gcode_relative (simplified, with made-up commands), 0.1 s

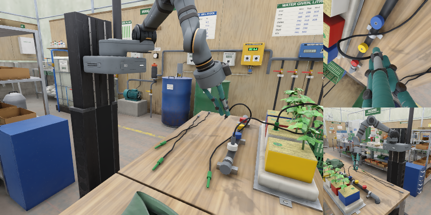R 624 14 136, 35 39 -85, -21 -85 -48, 15. Base. Camera 724 -691 320, -46 85 -25, 87 49 2

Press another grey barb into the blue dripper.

G91 G1 X6.9 Y-10.8 Z0.0 A-1.2 B-2.8 C2.8 S0.0
